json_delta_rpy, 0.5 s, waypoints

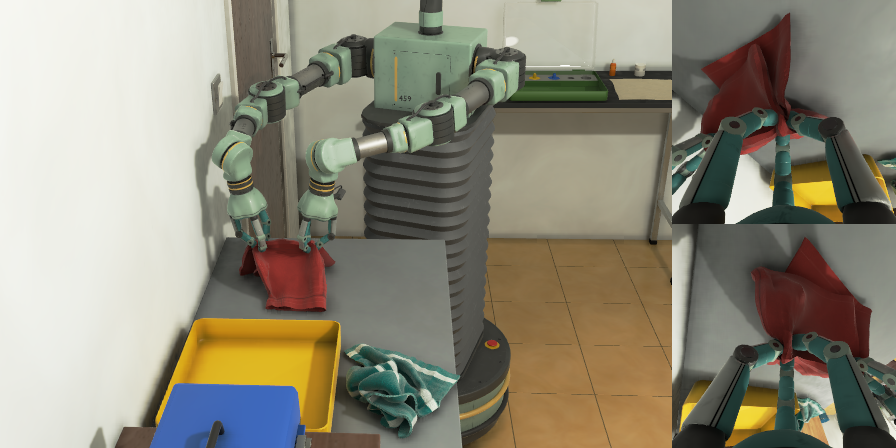R 658 -226 908, -6 18 -98, -30 94 19, 5, tips 0 -2 146, 11 10 146, -11 11 145. L 619 -102 909, 6 -18 -98, -29 94 -18, 6, tips 0 8 145, 10 -8 146, -10 -8 145. Base. Camera 2282 703 1891, -82 -36 -45, -39 92 -2

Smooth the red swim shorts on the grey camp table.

{"right": {"position": {"x": -0.6, "y": 0.1, "z": 53.9}, "grip": 0.24, "thumb": {"thumb_x": 0.0, "thumb_y": 28.9, "thumb_z": -22.6}, "index": {"index_x": -31.7, "index_y": -22.1, "index_z": -27.8}, "middle": {"middle_x": 31.6, "middle_y": -22.8, "middle_z": -28.6}}, "left": {"position": {"x": 0.0, "y": 0.4, "z": 53.3}, "grip": 0.21, "thumb": {"thumb_x": 0.0, "thumb_y": -26.6, "thumb_z": -18.7}, "index": {"index_x": -31.9, "index_y": 19.8, "index_z": -27.9}, "middle": {"middle_x": 31.1, "middle_y": 20.2, "middle_z": -28.4}}, "base": {"forward": 0.1, "left": 0.1, "turn_left": 0.0}}
